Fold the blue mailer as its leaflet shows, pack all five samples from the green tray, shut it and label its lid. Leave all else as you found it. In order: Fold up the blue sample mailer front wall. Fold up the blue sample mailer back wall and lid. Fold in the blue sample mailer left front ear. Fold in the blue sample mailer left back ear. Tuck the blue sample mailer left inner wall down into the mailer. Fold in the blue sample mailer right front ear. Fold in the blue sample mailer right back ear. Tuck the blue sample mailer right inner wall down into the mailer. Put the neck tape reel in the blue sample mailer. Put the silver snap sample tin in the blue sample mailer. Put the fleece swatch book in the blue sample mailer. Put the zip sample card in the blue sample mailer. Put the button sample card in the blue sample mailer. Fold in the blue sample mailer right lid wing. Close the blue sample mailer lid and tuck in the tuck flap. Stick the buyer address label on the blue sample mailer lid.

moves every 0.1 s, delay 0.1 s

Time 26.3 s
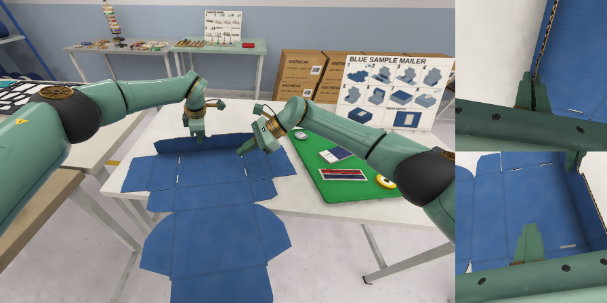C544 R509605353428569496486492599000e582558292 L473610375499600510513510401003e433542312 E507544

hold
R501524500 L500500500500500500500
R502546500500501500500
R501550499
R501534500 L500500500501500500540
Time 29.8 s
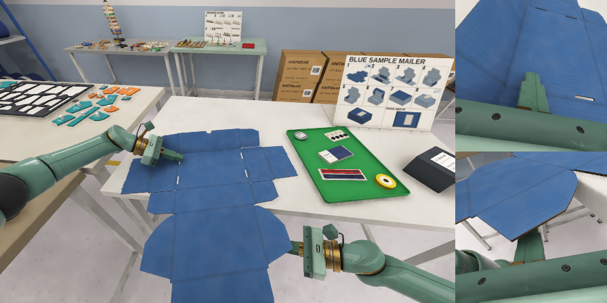C544 R527635293409531527529500596000e624584235 L456620364585552511513501401000e394571291 E507544

R498499501
hold
R499497501
R499476497500499499500
R499452494500498498500
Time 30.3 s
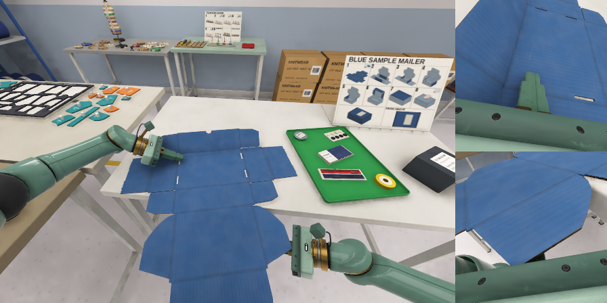C544 R523635294409531528529500596000e622585237 L456620364585552511513501401000e394571291 E507544

R499438499499497497500e521446523
R499436508498496497500
R498438520498495496500
R496440529499495496500
R494445538499495496500
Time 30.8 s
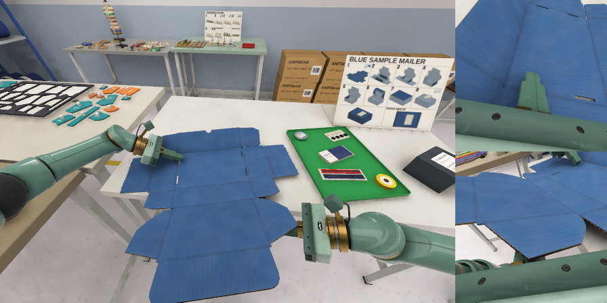C544 R523606296409535522524500597000e630561248 L456620364585552511513501401000e394571291 E507544

R493452545499495496500
R493459552499495495500e481474537 L500509499
R492466557500496495500e476478539
R492474561500496496500e470485540 L500508499499500502500
R492483563500496496500
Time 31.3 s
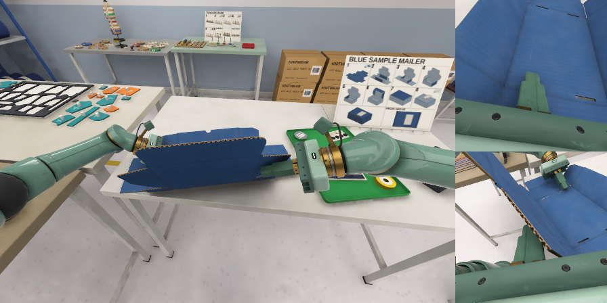C544 R520583320411543514516500599000e622545266 L456620364585551511513501401000e394571291 E507544

R492493565500496496500
R491502565500497496500
R491513564500498497500
R492521559
R495519540
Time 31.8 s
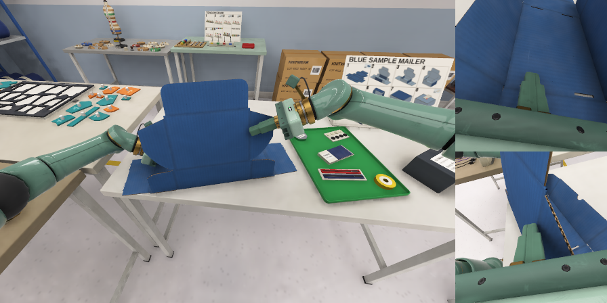C544 R516580352413549507508501600000e599545287 L456620364585552511513501401000e394571291 E507544

R498510518
R501503504501501499500
R501502501
hold
hold
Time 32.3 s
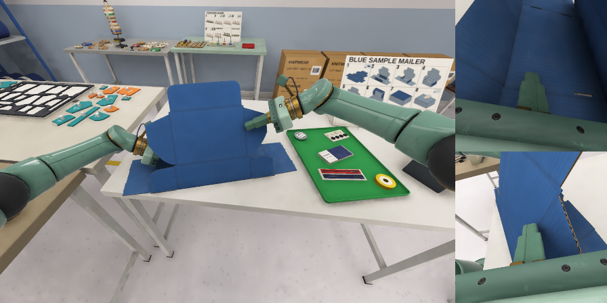C544 R514584362414550507508500600000e588548292 L456620364585551511513501401000e394571291 E507544

R501502500
R502501499500501500500 L501507498499501502500 B501499502
R503501497 L503507498 B503498505
R505500496500502500500 L506507498499502502500 B504497508
R507501495500502500500 L507507498499502502500 B505496510
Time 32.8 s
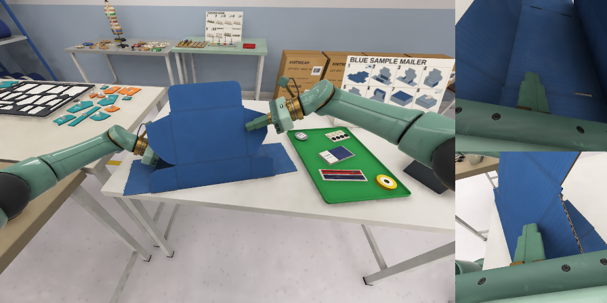C544 R515584362414550508509500600000e590548291 L457620364585551511512501401000e394571291 E507544

R508500494500502500500 L508507497499503502500 B506494512
R509501493500503500500 L509507497500503502500 B507493515
R511501492500504500500 L511507496500503502500 B508493517
R511500490499504500500 L512507495499504502500 B508493518
R512500489499504500500e520494488 L512507495499504502500 B509492520
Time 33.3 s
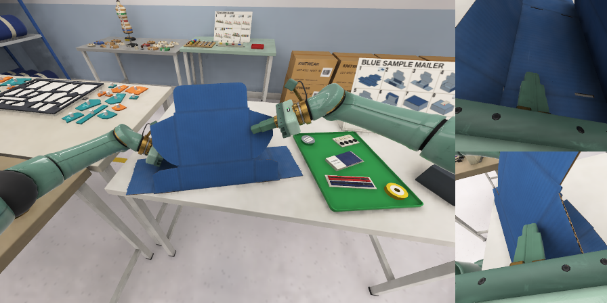C544 R519585358414550513514499599000e598548287 L461620363586551507508501400000e397571293 E507544

R513500488500504500500 L513507495499505502500 B510491522
R513500487500504500500 L514507495500505502500 B511490522
R513501487500504500500 L515507495500505502500 B511490523
R514501486500504500500 L516507494499505502500 B512490524
R513501485499505499500 L515507493499505502500 B512489525
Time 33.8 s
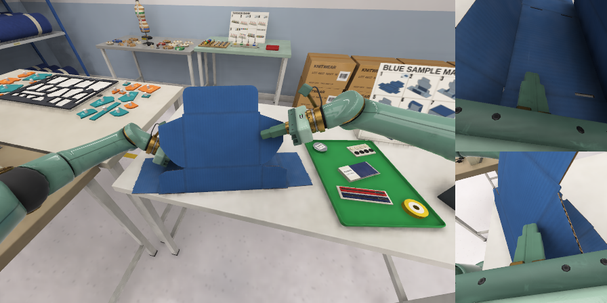C544 R526584352415550519522500598000e609545280 L468620361586551500499501400000e401572295 E507544

R513500485499505499500 L515507493500505503500 B512489525
R513500485500505500500 L515507492500505503500 B511490524
R512500485500504500500 L515507492500505502500 B511490524
R511501485500504500500 L514507493499505502500 B511490524
R511501485500504500500 L513507493499505502500 B511490523
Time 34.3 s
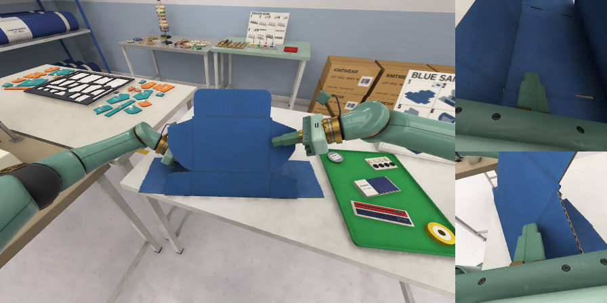C544 R533585344418550527531500595000e619543270 L476620358585552493491501400000e405572298 E507544

R510501486499504500500 L512507493500505502500 B510491522
R509500487499504500500 L511507492500504502500 B510491520
R508500488500504500500 L510507493500504502500 B509492519
R508500489500503500500 L510507494500504502500 B508493517
R506500489500503500500 L509507494500503502500 B507493516
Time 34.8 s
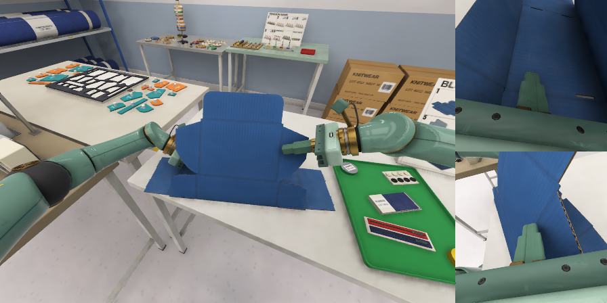C544 R538585336420550533538500592000e625542262 L483620355585551486483500401000e409572300 E507544

R505500491 L507507494500502502500 B506494513
R504501493500502500500 L505507495500502502500 B506495511
R503501495 L504507496500502502500 B505496509
R502500496500501500500 L503507497 B503497507
L502507497500501503500 B502498504
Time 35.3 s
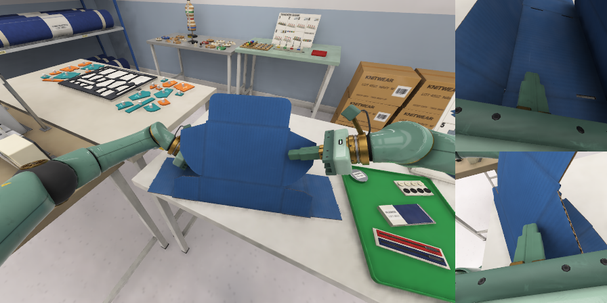C544 R541585331421550537542500591000e628541256 L487620353584551482479501402000e411572300 E507544

hold
hold
hold
R499498496500498500500 L500500500500500500500
R496491478501488503500
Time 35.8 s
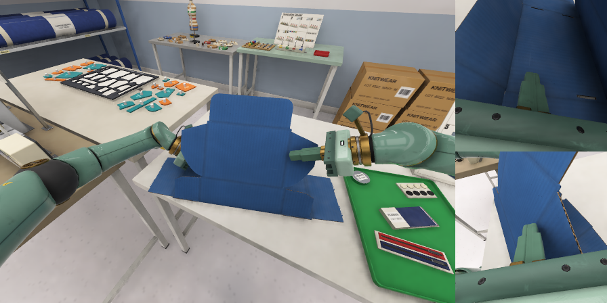C544 R541585331422550537542500591000e629541256 L487620353584552481478501403000e411572301 E507544

R493483456502478507500
R491484443502477510500
R490491439502482511500
R489501440502488510500
R490507440501492509500
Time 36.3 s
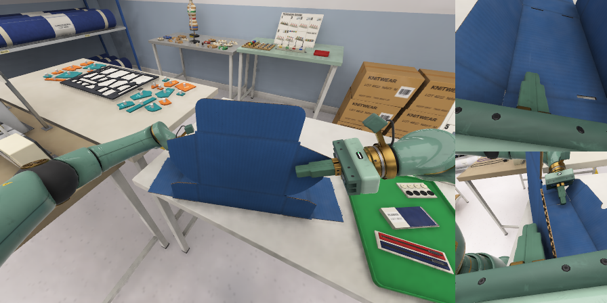C544 R538579310409539514515500599000e633546246 L487620353584551481478501403000e411572300 E507544

R493514444500495506500
R495520448
R498525454
R502527459
R517525465
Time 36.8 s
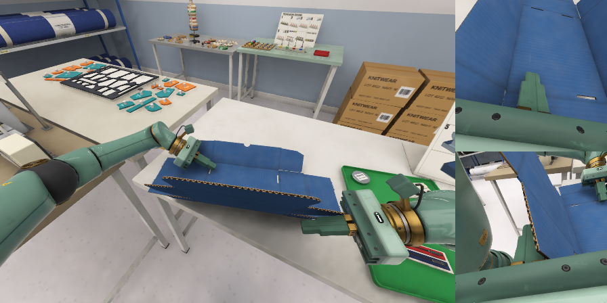C544 R535587282405531507508500600000e637550229 L487620353584552481478501403000e411572300 E507544

R533520471
R547511484500500498500
R552502499500501497500
R541493524499503493500
R527486545498504489500 L500498500
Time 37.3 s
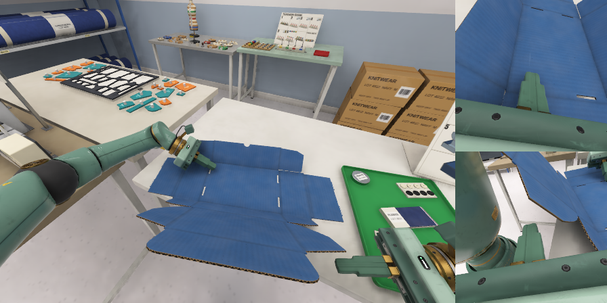C544 R552595271406533508509500600000e637544211 L487620353584552481478501403000e411572300 E507544

R515484557498505487500 L502487500
R508485559498506487500 L506474500500500501540
R495492559498505487500e497506552 L511468503502499505540
R480501557498503487500e492503563 L515472507504498511540
R469508554499501487500 L521480512507498518540
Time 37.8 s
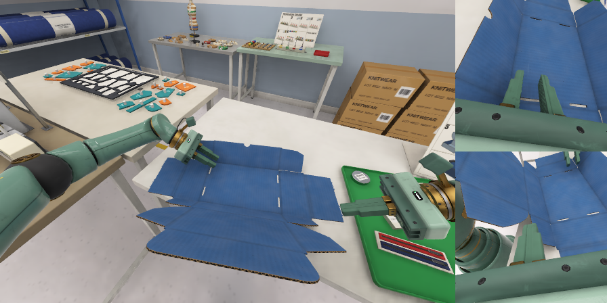C544 R559589298416552513516501599000e637547227 L490612353582554482478501402039e410568302 E507544

R462513546499501489500 L525487516509497523540
R454516535499501492500 L527490519510496526530
R448519525500501495500 L525492518510496525500
R445522520501501497500 L515494512507497516500
R448521517500501498500 L505497504
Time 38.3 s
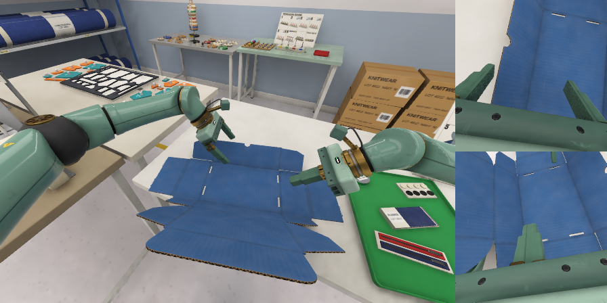C544 R538597319425565512517501599000e627549258 L502605361555583496482507402108e424552310 E507544

R464513511
R486504504501501499500
Re499495502
hold
R499499500
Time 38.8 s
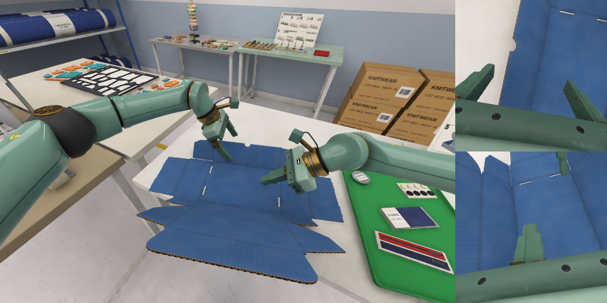C544 R524603323427567513518500598000e618551270 L504604362551586499483509402108e427550311 E507544

hold
hold
hold
L500499498
hold
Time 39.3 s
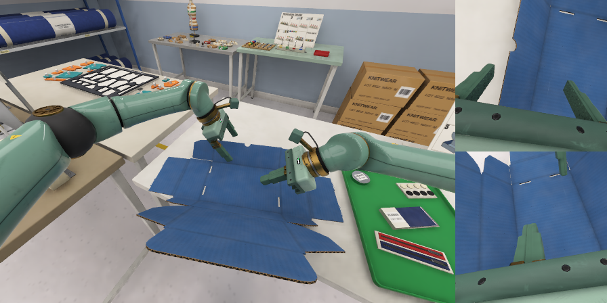C544 R524603324427567513518500598000e618551270 L504604362551586499483509402108e427550311 E507544

hold
hold
R481511504 L504508500493500502500
R461522509 L508516500488500503500
R452528512 L507523499490500502500
R454526511500500500500 L502523498
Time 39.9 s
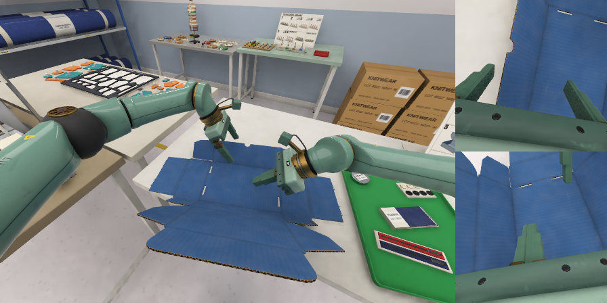C544 R514609326427567513517500599000e609555278 L506609362549587489483498402108e436552311 E507544

R463525507 L499514497
R474525505 L499504497
R487524503 L499500494
R496521501 L498500487
R500513500 L496496481503500500500
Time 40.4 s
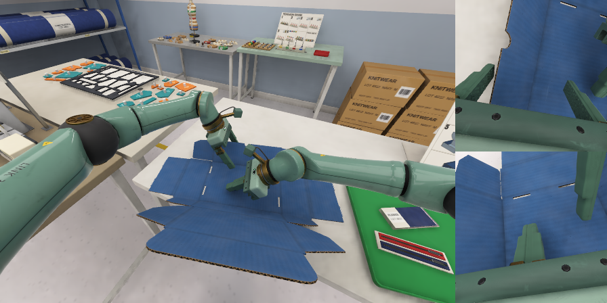C544 R500622329427567512517500599000e597563284 L506614360549587488483496402108e433554311 E507544

L496492477506500499500
L495494473505500499500
L495496473504501499464
L495498488501501499500
L496499506497500500460
